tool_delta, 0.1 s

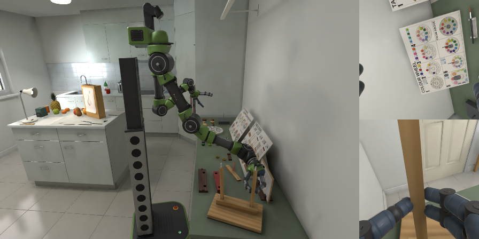R 337 641 806, -37 41 -83, -92 -2 40, 10, tips 0 -15 145, 12 13 145, -12 12 146. L 227 404 1730, 86 51 -3, -45 79 42, 126, tips 0 75 145, 12 -74 147, -12 -74 147. Base. Camera 1618, -1 32 95, 100 3 0

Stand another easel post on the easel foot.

R485500504500500500490t500516493i500487495m500483492 L500500500 B500500500
